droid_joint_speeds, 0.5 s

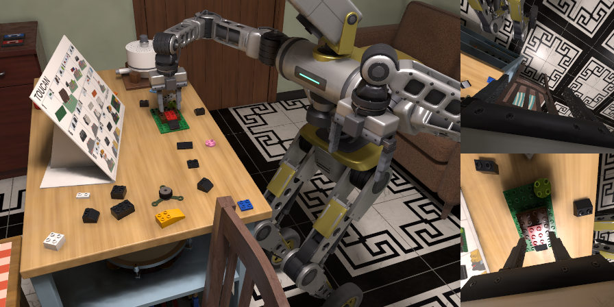R joints 95 81 -89 118 -86 95 -39, 358 -356 882, 0 0 -100, -97 25 0, 46. L joints 154 76 -117 128 -57 109 -126, 270 299 1027, 0 0 -100, 0 100 0, 110. Torso joints 303. Base. Camera 877 692 1509, -48 -66 -57, -82 58 2

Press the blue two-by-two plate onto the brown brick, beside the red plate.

[0.23, -0.69, -0.16, 0.10, 0.17, -0.08, 1.52, 0.58, 0.00, 0.00, 0.00, 0.00, 0.00, 0.00, 0.00, 0.00, -0.001, 0.000, 0.000, 0.000]
